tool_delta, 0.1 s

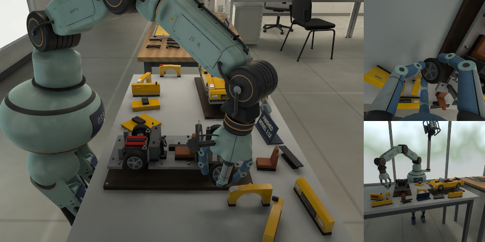R 88 462 545, -15 98 10, 17 -7 98, 41, tips 0 -6 147, 35 20 147, -34 20 147. Base. Camera 550, 0 49 87, 100 0 0

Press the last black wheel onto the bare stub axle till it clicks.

R498515501480497492476t500510493i482490494m518490494 B500500500
